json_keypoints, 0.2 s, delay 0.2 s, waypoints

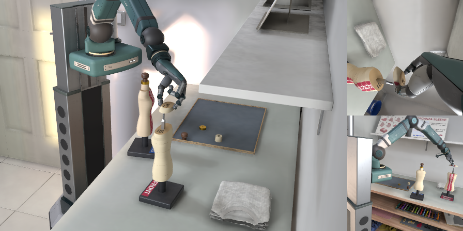R 733 -277 343, 22 -61 -76, 94 34 1, 20, tips 14 22 124, 15 71 125, 6 44 66. Base. Camera 1542 -1178 861, -60 68 -42, 74 67 3
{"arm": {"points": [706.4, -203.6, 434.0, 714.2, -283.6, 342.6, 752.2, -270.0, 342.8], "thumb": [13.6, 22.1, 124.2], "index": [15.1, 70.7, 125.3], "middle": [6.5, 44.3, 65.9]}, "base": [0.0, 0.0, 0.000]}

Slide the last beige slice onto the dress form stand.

{"arm": {"points": [700.7, -214.4, 430.0, 714.7, -291.7, 338.3, 739.1, -283.9, 339.1], "thumb": [14.8, 27.2, 123.6], "index": [15.4, 65.4, 124.5], "middle": [6.5, 44.3, 65.8]}, "base": [0.6, 0.0, -0.001]}
